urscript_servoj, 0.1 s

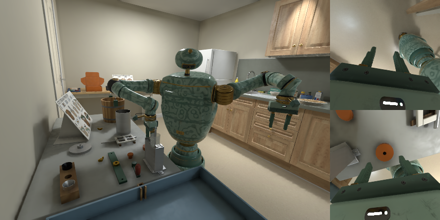R joints 108 30 -108 126 -122 89 -73, 386 -96 825, 0 0 -100, -60 -80 0, 76. L joints 81 145 -65 131 143 -104 27, 166 525 984, 0 1 -100, 9 -100 -1, 50. Torso joints 221. Base. Camera 1072 386 1232, -84 -47 -26, -50 86 5
servoj([1.8891, 0.5285, -1.8935, 2.2024, -2.1323, 1.5466, -1.2748]) # right
rq_move(79) # right
servoj([1.4072, 2.5221, -1.1421, 2.2836, 2.4953, -1.8115, 0.4768]) # left
rq_move(139) # left
set_torso([0.221])
set_base([0.000, 0.000, 0.0000])

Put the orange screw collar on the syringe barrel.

servoj([1.8696, 0.5462, -1.9185, 2.1887, -2.1535, 1.5224, -1.2954]) # right
servoj([1.4071, 2.5221, -1.1423, 2.2842, 2.4942, -1.8113, 0.4773]) # left
set_base([0.000, 0.000, 0.0004])
